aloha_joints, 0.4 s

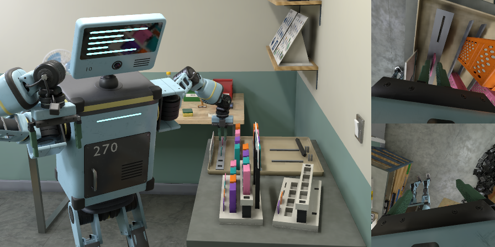R joints 134 56 -84 106 116 -115 56, 380 -299 410, 0 -1 -100, 0 -100 1, 110. L joints 88 139 -133 58 -45 56 -139, -278 748 55, -1 1 -100, 62 78 0, 17. Torso joints 490. Base. Camera 1616 -629 833, -82 50 -28, 53 85 -3
[1.541, 2.421, -2.326, 1.005, -0.784, 0.969, -2.422, 0.15, 2.338, 0.982, -1.461, 1.851, 2.032, -2.001, 0.985, 1.00, 0.490, 0.000, 0.000, 0.000]

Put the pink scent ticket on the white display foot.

[1.561, 2.414, -2.343, 0.994, -0.787, 0.961, -2.416, 0.15, 2.338, 0.982, -1.461, 1.851, 2.032, -2.001, 0.985, 1.00, 0.490, 0.000, 0.000, 0.000]
